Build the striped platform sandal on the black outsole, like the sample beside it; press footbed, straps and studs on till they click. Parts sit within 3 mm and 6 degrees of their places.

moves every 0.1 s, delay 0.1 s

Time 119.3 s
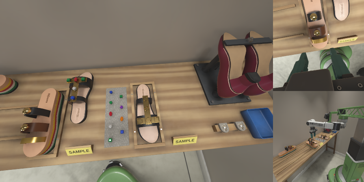C566 R415561248500600500600500509062e431508167 E540566

R500500500500500500533
hold
hold
hold
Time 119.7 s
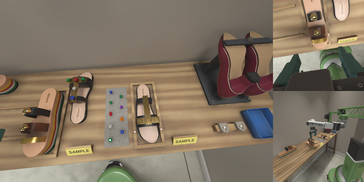C566 R415561248500600500600500509094e431508167 E540566

hold
hold
hold
hold
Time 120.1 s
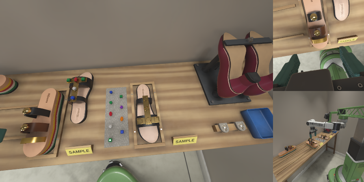C566 R415561248500600500600500509094e431508167 E540566

hold
hold
hold
hold
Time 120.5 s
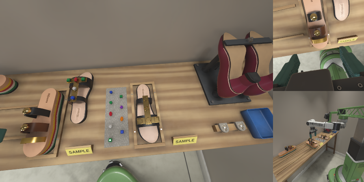C566 R415561248500600500600500509094e431508167 E540566

done
